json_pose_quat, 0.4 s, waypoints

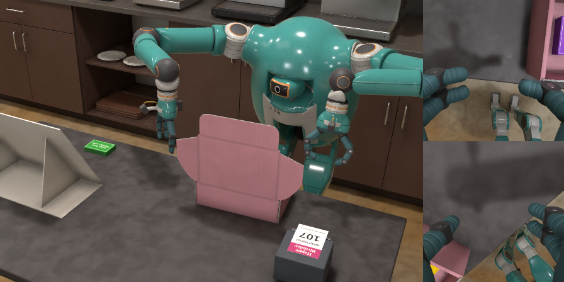R 520 -264 116, 2 -2 -100, -70 -72 0, 81, tips 0 -50 146, 12 48 147, -12 49 147. L 448 220 139, 27 -1 -96, 9 -100 4, 53, tips 0 36 132, 12 -34 134, -12 -34 134. Base. Camera 1756 504 910, -79 -39 -48, -45 89 1
{"right": {"position": [0.520, -0.264, 0.116], "rotation": [0.005, 0.926, -0.376, 0.013], "gripper": 0.081, "thumb": [0.000, -0.050, 0.146], "index": [0.012, 0.048, 0.147], "middle": [-0.012, 0.049, 0.147]}, "left": {"position": [0.448, 0.220, 0.139], "rotation": [0.011, 0.989, 0.046, 0.137], "gripper": 0.053, "thumb": [0.000, 0.036, 0.132], "index": [0.012, -0.034, 0.134], "middle": [-0.012, -0.034, 0.134]}, "base": [0.000, 0.000, 0.000]}

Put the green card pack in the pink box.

{"right": {"position": [0.516, -0.414, 0.118], "rotation": [0.004, 0.829, -0.560, 0.004], "index": [0.012, 0.049, 0.147]}, "left": {"position": [0.448, 0.219, 0.139], "rotation": [0.011, 0.990, 0.046, 0.136], "gripper": 0.052, "index": [0.012, -0.034, 0.133], "middle": [-0.012, -0.034, 0.133]}}
